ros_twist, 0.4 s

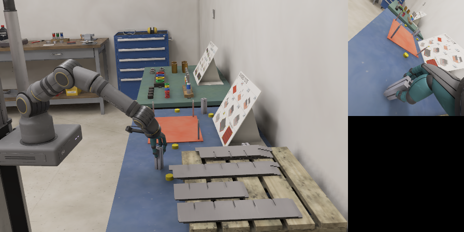R 569 -36 846, 0 0 -100, 40 92 0, 21, tips 13 22 104, 20 56 105, 6 56 105. Base. Camera 790 -1334 1444, -11 94 -32, 99 11 -3

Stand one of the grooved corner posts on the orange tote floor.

twist: {linear: {x: 0.001, y: 0.000, z: 0.045}, angular: {x: 0.00, y: 0.00, z: 0.00}}
gripper: {position: 0.007}
thumb: {thumb_x: 0.000, thumb_y: 0.000, thumb_z: 0.000}
index: {index_x: 0.000, index_y: 0.000, index_z: 0.000}
middle: {middle_x: 0.000, middle_y: 0.000, middle_z: 0.000}
cmd_vel: {linear: {x: 0.000, y: 0.000}, angular: {z: 0.000}}
